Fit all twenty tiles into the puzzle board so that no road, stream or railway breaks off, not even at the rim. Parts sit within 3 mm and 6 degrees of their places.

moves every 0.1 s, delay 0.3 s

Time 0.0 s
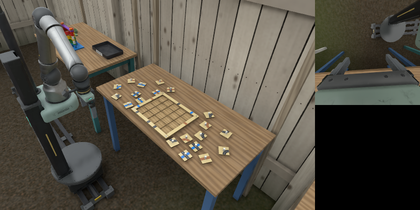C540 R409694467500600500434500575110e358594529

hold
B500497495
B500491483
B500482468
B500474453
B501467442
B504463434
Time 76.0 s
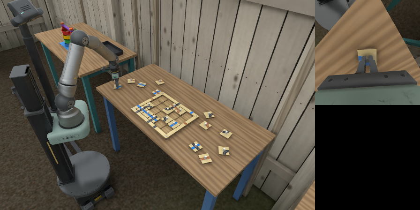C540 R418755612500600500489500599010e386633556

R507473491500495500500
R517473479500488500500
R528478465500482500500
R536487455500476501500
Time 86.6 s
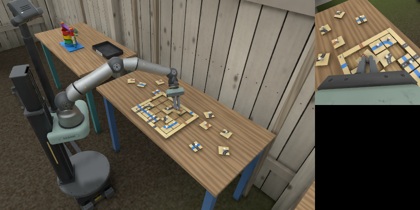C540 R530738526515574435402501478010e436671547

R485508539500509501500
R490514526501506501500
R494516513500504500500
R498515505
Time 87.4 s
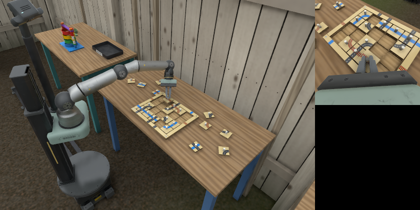C540 R517744558496574433400500505010e438691560

hold
hold
R501503500
R501506500
R501508500
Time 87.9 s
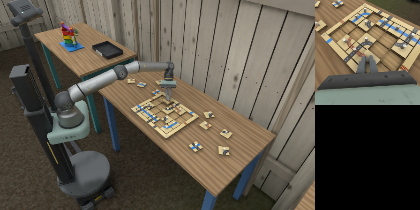C540 R517746559497574433400500505010e438692560

R500508500500499500500
R500508500
R500506500
hold
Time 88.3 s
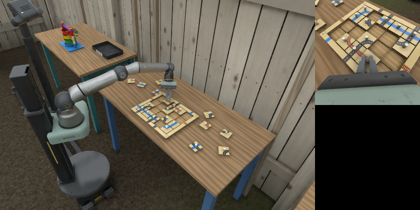C540 R518749559497574433400500505010e438693560

R500502500500500500520
hold
hold
hold
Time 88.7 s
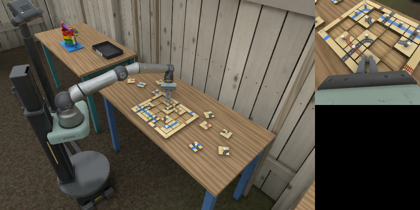C540 R518751559497574433400500504013e438694560

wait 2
R500493500
R500486500
R497479503501500500500
R492475509502500500500
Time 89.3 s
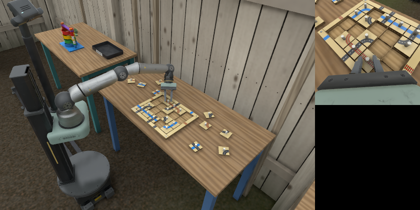C540 R518751559497574433400500504030e438694560

R482476521504501500500
R472482533506501500500
R464490543508500499500
R459496549509500499500
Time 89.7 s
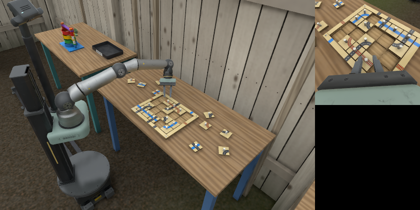C540 R515741561497576435400500504030e436688560

R457500552509501500500
R457501552509501500500
R457501552510501500500
R457502552510501500500
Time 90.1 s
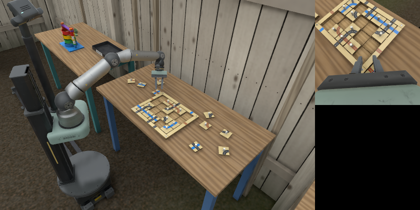C540 R499738581498583444400501505030e426673566

R459506551509501500500
R462510548508500500500
R469513538507500500500
R477513528505501500500
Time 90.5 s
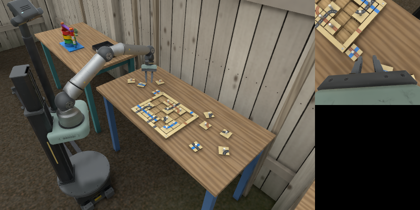C540 R480739604498590457400500506030e416665571

R486510517503501500500
R494506509502500500500
hold
R500501501
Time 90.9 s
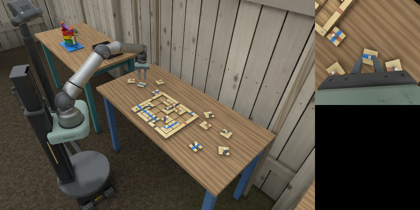C540 R467744619498594465400500507030e410664576

R500500500
hold
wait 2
R500506497
R500513495
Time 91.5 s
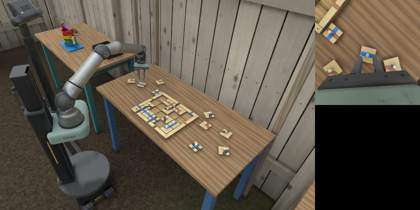C540 R467745620498594466400500507030e409664576

R499517494e498502502
R499518496
R499513498
R500507499
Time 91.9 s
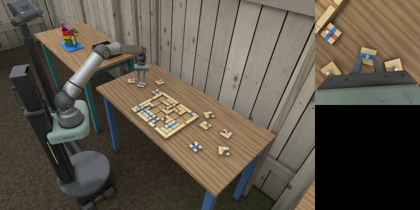C540 R467749619498594466400500507030e409664576

R500503499
hold
hold
R500500500500500500470
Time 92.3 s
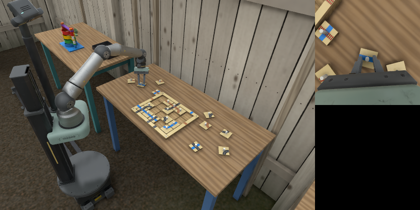C540 R466754618498594466400500507030e409665577

hold
hold
hold
hold
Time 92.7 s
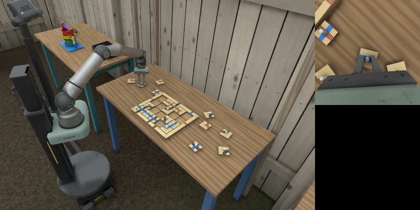C540 R466754618498594466400500507011e409665577

hold
R500494500
R500486500
R503477496500499500500
R508473491500497500500
R517474479500493500500
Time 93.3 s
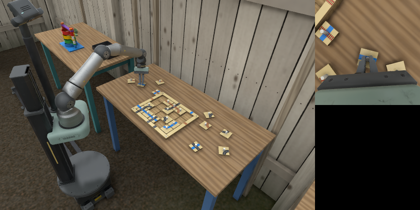C540 R466752618498594466400500507010e409665577

R527478466500490500500
R536486456500487500500
R541495452500485500500
R542499450500484500500
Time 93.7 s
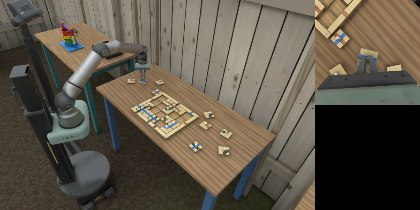C540 R472741611500594466400500499010e409660573

R542500450500484499500
R542500451500484499500
R543500452500484500500
R542500453500484500500
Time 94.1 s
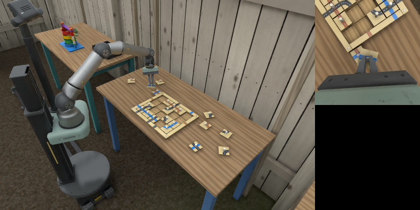C540 R490739590508594467403500477010e414654562

R541500453500484499500
R541500454500484499500
R541499455500484499500
R540500456500484500500
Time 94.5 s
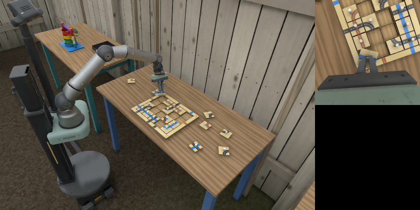C540 R508739569515594470411500454010e422653550

R540500455500484500500
R540500456500484499500
R539500457500484499500
R535501461500485499500
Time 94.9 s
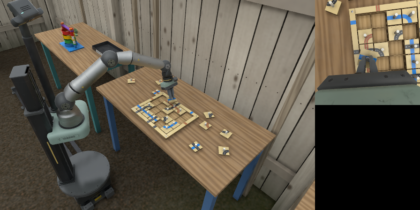C540 R526739549522594475425500434010e430656539

R531503465500487500500
R523507473500490500500
R516512482500493499500
R509515491500496499500
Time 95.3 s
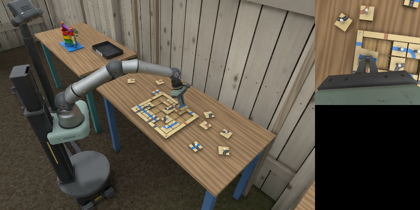C540 R542739531528594480442500418010e438664526

R504515497
R501512499
R499507499
hold
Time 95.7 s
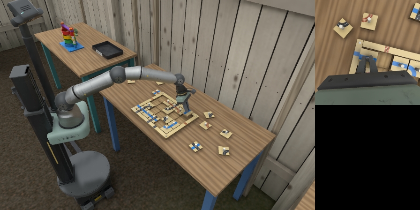C540 R548745524530594483450500413010e443671520

R500500500
hold
hold
R501503500
R501506500
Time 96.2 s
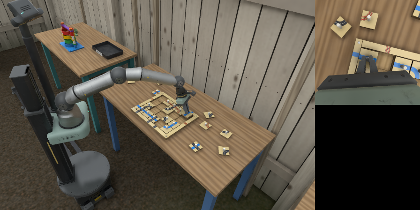C540 R548747524530594483450500413010e444672520

R501507500
R501507499
R501507499
R500506500
R499504500
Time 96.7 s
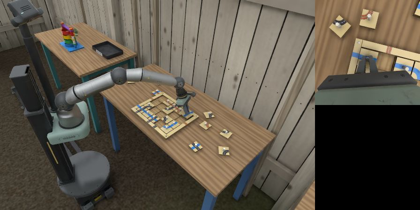C540 R549749524530594483450500413010e444673520

R500502500500500500521
hold
hold
hold
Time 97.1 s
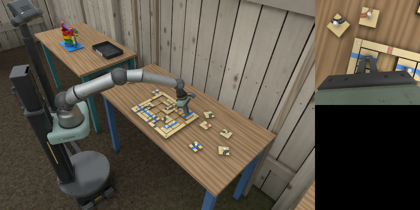C540 R549752524530594483450500413010e445674520

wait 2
R500495500
R500489500
R503482498499499499500
R508479493499498497500
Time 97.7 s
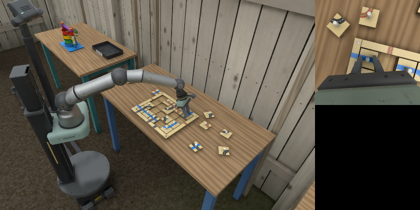C540 R549752524530594483450500413031e445675520

R518482485497495492500
R529487477495493487500
R535496472494492485500
R536502470493492484500
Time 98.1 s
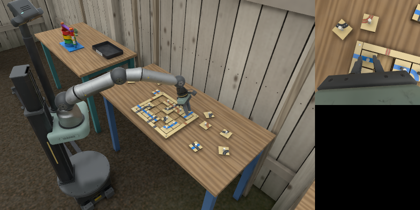C540 R551745522532593483451501413031e444673520

R531506474493493485500
R523507481494494488500
R513505488496496493500
R506504494498498497500
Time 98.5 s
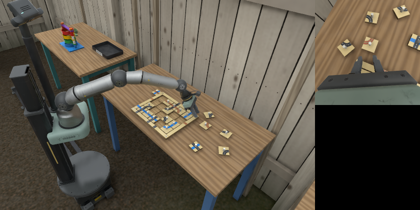C540 R565742511553583480462502408031e445675515

R503501498
hold
hold
hold
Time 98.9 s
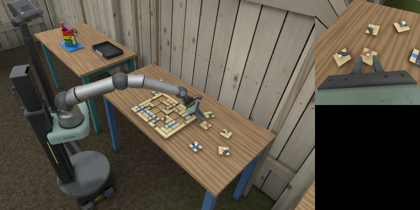C540 R571744505563575479468500405031e447678514

R503505499
R506509498
R509514496
R510514496
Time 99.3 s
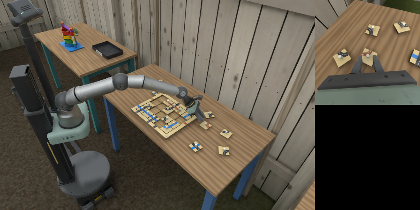C540 R572744505563574479468500405031e447679514

R509515497
R506512498
R504507499
R502504499
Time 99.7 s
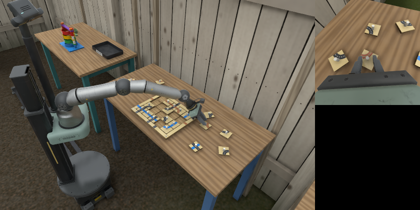C540 R576750503563575479468500405031e450687513

hold
hold
hold
R500500500500500500469
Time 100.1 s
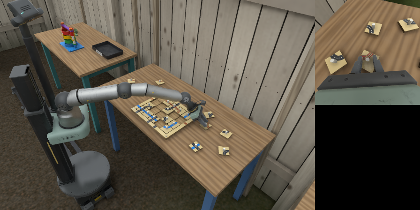C540 R577753503563574479468500405031e451693513

hold
hold
hold
hold
hold
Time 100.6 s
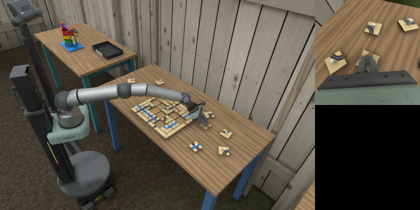C540 R577753503563574479468500405010e451693513

R500493500
R500486501
R496478502
R491474504
R478474510e483450510
R465481517
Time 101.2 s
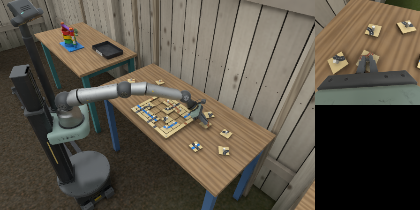C540 R577749503563574479468500405010e451692513

R453488521
R446497523
R444501524
R445501524500501501500
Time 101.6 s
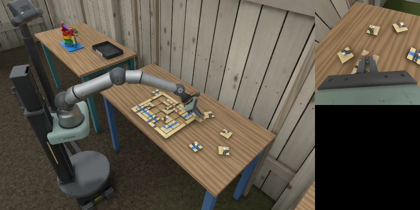C540 R565739509564574479468500405010e444672517

R448502523
R454504521
R465509516
R476512511
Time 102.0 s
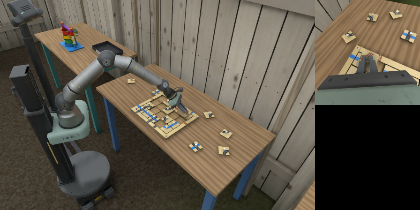C540 R541739519564574479468501405010e428651529

R487514506
R495514503
R499511501
R500506501
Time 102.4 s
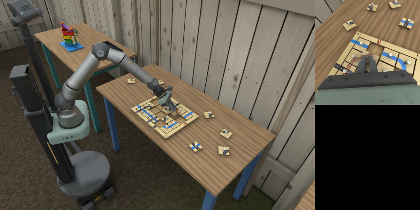C540 R528743525563574479467501405010e418644540

hold
hold
hold
R501503499
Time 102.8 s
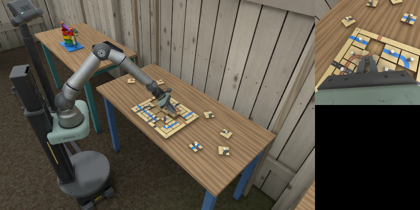C540 R527747526563574478467500405010e419646543

R501506499
R501508499
R500508500
R500507500
R500506500
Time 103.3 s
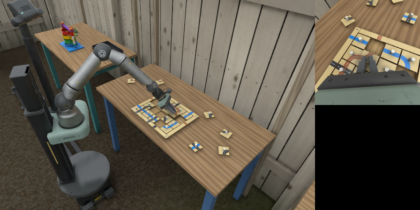C540 R527748525563574478467500405010e420647543

R500504500
R500502500500500500520
hold
hold
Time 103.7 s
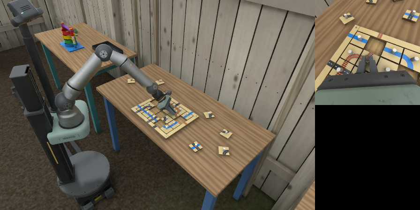C540 R527751525563574478467500405010e421649545

hold
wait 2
R500494500
R501488500
R505482500500499499500
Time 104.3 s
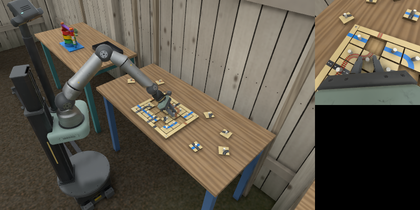C540 R527752525563574478467500405030e421650545

R512479501500498499500
R528481502499496497500
R545486504499493495500
R559494506499491494500
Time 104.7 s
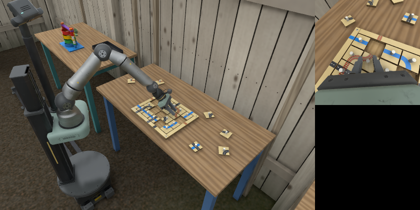C540 R528747525564574479468501405030e420647543

R566498504499490492500
R567504505499490492500
R562506505499491492500
R550507504499492493500
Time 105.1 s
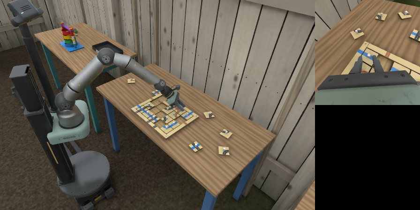C540 R546740527570570484477501403030e428652534

R537507504499494494500
R523505502499497496500
R511504502500498498500
R504501500
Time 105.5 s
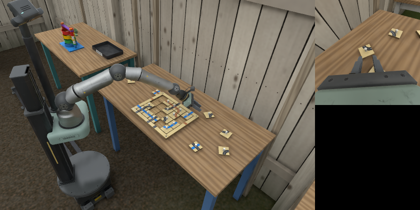C540 R572743529578562493490501400030e443672524

hold
R500501501
hold
hold
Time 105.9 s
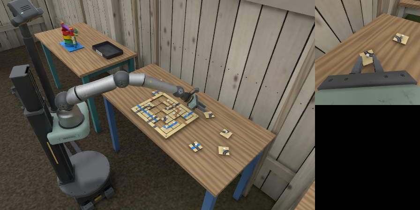C540 R579744529581559495493500400030e447680521

hold
R505504500
R510509500
R514514499
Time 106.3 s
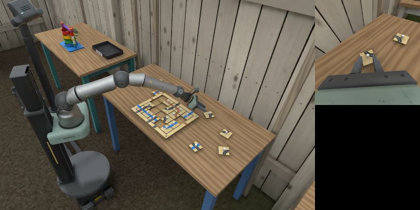C540 R579744529581559495493500400030e447680521

R515514499
R513514499
R509511500
R505507499
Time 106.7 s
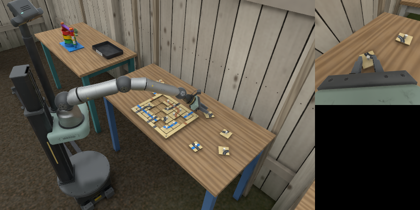C540 R583748529581559495493500400030e449687520

R503504499
hold
hold
R500500500500500500470
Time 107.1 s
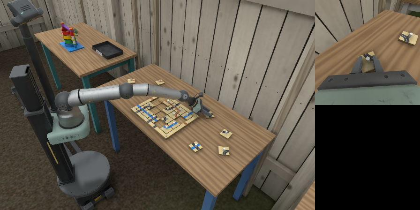C540 R587753529581559495493500400030e452699519

hold
hold
hold
hold
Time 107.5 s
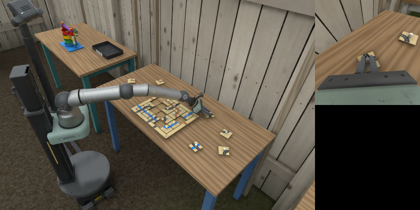C540 R587753529581559495493500400010e452700519

hold
R500494500
R500486500
R497477501500501500500
R493473502500504500500
R484474504500508500500e489461520
R475480505499513500500e483456532
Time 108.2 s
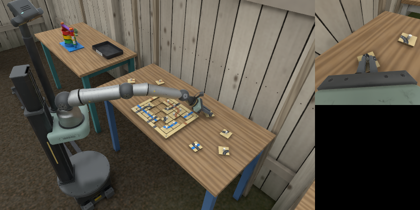C540 R587750529581559495493500400010e452698519

R466487505499517500500e479459542
R460496504500520501500e476468548
R455499506500521501500e474476549
R452500508500521500500
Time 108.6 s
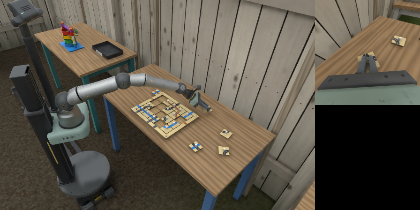C540 R580740530580558486482500402010e447682527

R450500509499521500500
R449501510499521501500
R446501513500521501500
R444501515500521501500
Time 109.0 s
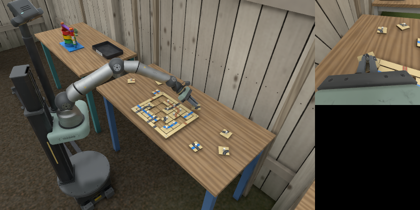C540 R561738533572559463454501411010e435670547

R442501517499521501500
R441502518499521501500
R443503519500519501500
R448504518500517501500
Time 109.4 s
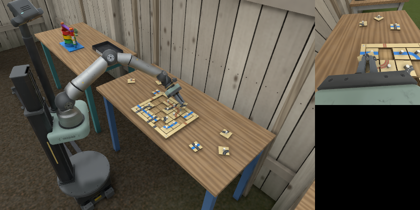C540 R538738538558559443429501429010e424664561

R460509515499513501500
R472513512500509501500
R484516507500506501500
R493515503
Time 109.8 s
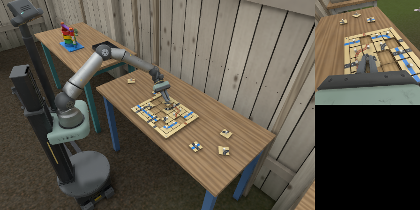C540 R514739545539559429412501452010e413661570

R499512502
R500507501
hold
R500501500
